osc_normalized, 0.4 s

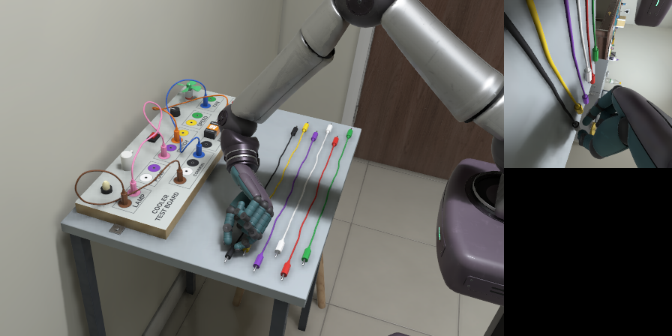R 492 146 844, 21 80 -56, -96 26 1, 0, tips 16 35 122, 16 58 124, 6 43 72, -10 40 64, -21 39 58. Base. Camera 288 787 1534, 22 -76 -61, -94 -32 7

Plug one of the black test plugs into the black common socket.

[0.001, 0.000, -0.065, 0.000, 0.000, 0.000, 0.91, 0.003, 0.005, 0.005, 0.004, 0.009, 0.004, 0.000, 0.000, -0.010, 0.005, 0.001, -0.008, 0.003, 0.000, -0.007, 0.000, 0.000, 0.000]
